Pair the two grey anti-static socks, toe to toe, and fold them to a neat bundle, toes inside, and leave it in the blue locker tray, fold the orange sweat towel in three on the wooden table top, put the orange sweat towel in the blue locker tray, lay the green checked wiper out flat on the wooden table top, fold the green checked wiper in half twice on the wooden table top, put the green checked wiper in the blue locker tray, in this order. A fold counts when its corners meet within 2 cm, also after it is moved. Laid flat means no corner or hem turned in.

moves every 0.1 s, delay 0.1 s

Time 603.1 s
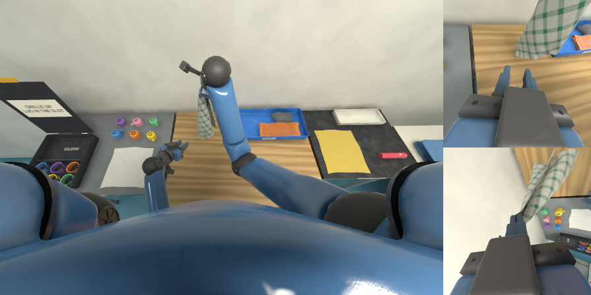C563 R482609373477577560477555420002e521628298 L452671343522560577597496475030e449647219 E500563

L525504501502484505500
L527504501503485504500
L527503502506484504500
L527502502511484503500
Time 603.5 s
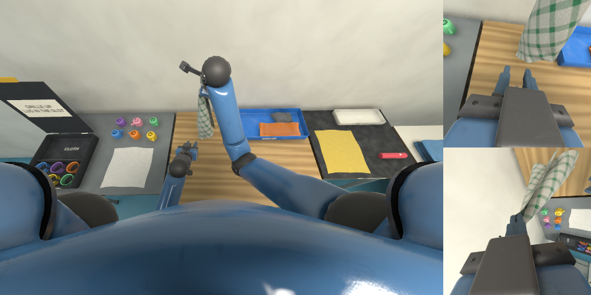C563 R482609373477577560477555420002e521628299 L462673344502559580600503496030e439648221 E500563

L528500502514485502500
L533498504516484503500
L540496507520482503500
L545493512521484502500
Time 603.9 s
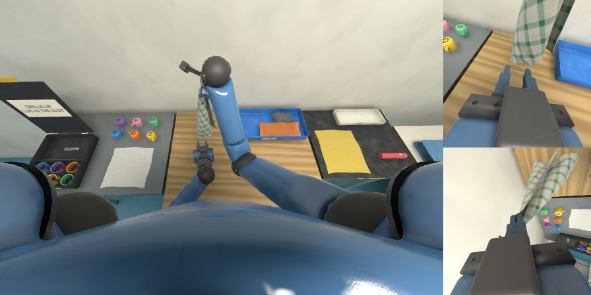C563 R482609373477577560477555420002e522628299 L478673346475539589597506524030e439651239 E500563

L546491518518489501500
L534494524513493500500
L513499528507497500500
L497503529502499500500
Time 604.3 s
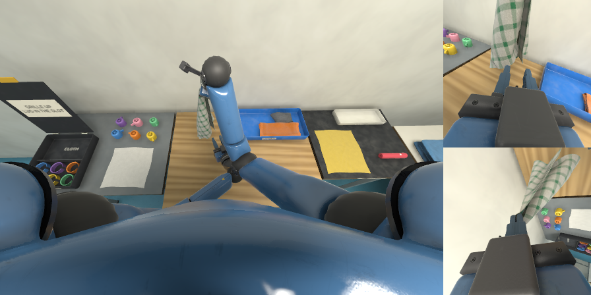C563 R482609373477577560477555420002e521628298 L493671353461517590592500540030e453651251 E500563

L490504527
L488505525
L489505523
L493503517500501500470
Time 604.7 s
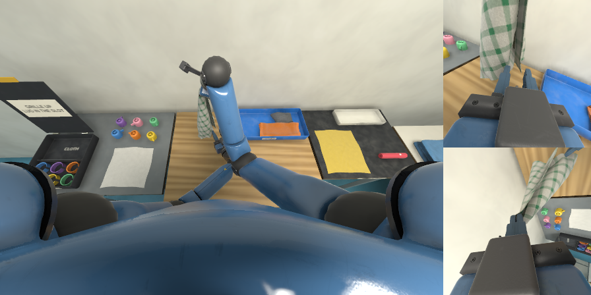C563 R482609373477577560477555420002e522628298 L491672365460515590591499541030e458650257 E500563

hold
hold
hold
hold
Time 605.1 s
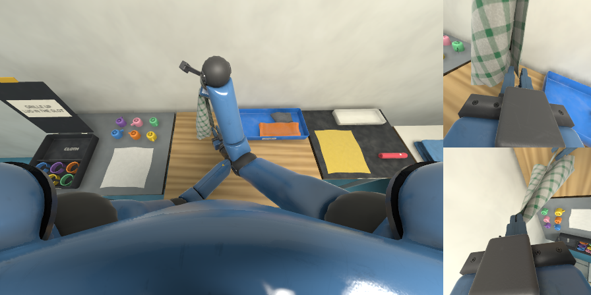C563 R482609373477577560477555420002e521628298 L489673370461515591592500540002e458650259 E500563

hold
hold
hold
hold
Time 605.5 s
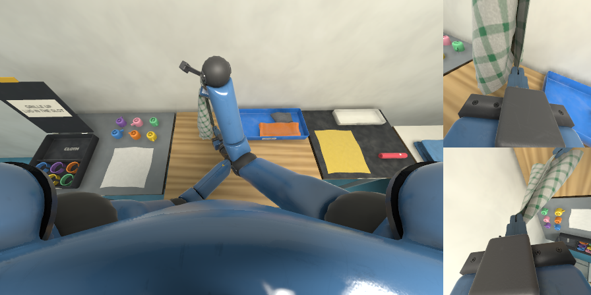C563 R482609373477577560477555420002e521628298 L489673370461515591592500540002e458650259 E500563

hold
hold
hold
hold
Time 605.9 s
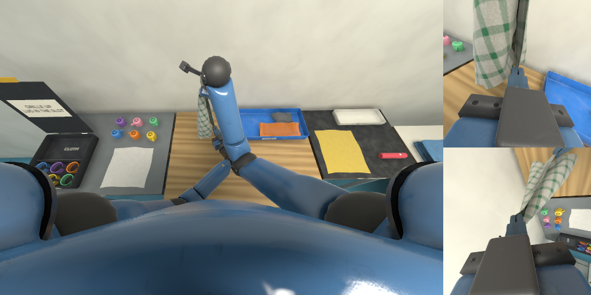C563 R482609373477577560477555420002e521628298 L489673370461515591592500540002e458650259 E500563

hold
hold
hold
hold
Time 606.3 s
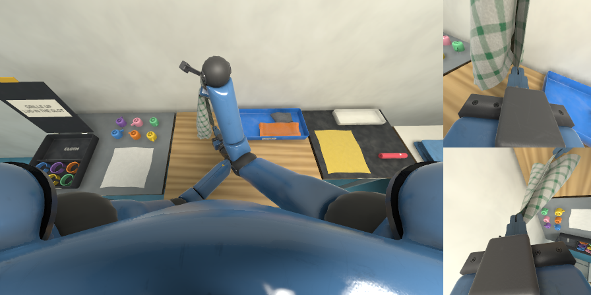C563 R482609373477577560477555420002e521628298 L489673370461515591592500540002e458650259 E500563

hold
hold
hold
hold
